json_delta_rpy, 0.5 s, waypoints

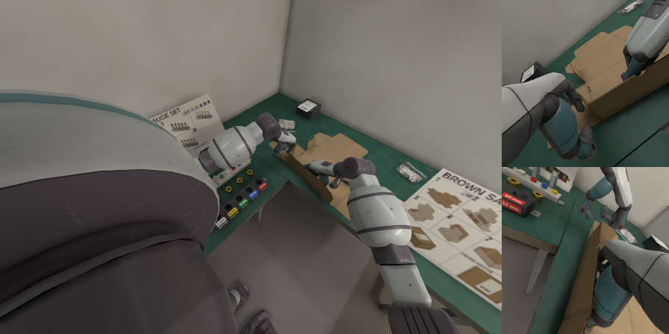R 640 193 806, 0 1 -100, 20 98 1, 32, tips 24 21 136, 24 94 138, 8 54 93. L 630 385 850, -1 0 -100, -99 12 1, 21, tips 24 -28 133, 25 -84 135, 8 -55 93. Base. Camera 108 55 1514, 40 46 -80, 75 -66 0

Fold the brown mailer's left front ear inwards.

{"right": {"position": {"x": -0.9, "y": -1.3, "z": -12.5}, "rotation": {"roll": -0.6, "pitch": 0.2, "yaw": 0.0}, "grip": 0.28, "thumb": {"thumb_x": 1.0, "thumb_y": 0.3, "thumb_z": 1.4}, "index": {"index_x": -1.0, "index_y": 4.0, "index_z": 2.0}, "middle": {"middle_x": -0.7, "middle_y": -0.1, "middle_z": 0.1}}, "left": {"position": {"x": 6.7, "y": -51.0, "z": 2.9}, "rotation": {"roll": 0.1, "pitch": -0.1, "yaw": -0.1}, "grip": 0.09, "thumb": {"thumb_x": 0.1, "thumb_y": -6.8, "thumb_z": 0.1}, "index": {"index_x": 0.4, "index_y": 8.7, "index_z": 0.3}, "middle": {"middle_x": 0.0, "middle_y": -0.4, "middle_z": -0.3}}, "base": {"forward": -0.1, "left": 0.0, "turn_left": 0.0}}
